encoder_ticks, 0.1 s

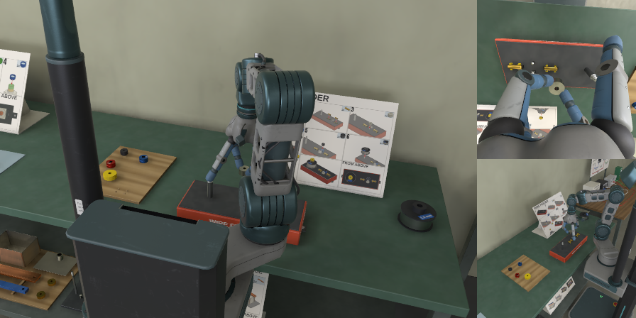R joints 43 -68 -17 127 -1 69 -23, 398 -13 172, 0 0 -100, 67 74 0, 23, tips 0 -21 157, 109 0 151, 0 21 157, -109 0 151. Torso joints 577. Base. Camera -602 -228 816, 83 19 -52, 25 -97 5
2539,1277,1854,3498,2042,2838,1786,23,0,-21,157,109,0,151,0,21,157,-109,0,151,577,0,0,2048

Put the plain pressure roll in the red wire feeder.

2605,1301,1850,3555,2041,2785,1717,8,0,-12,153,109,0,151,0,8,151,-109,0,151,577,0,0,2048
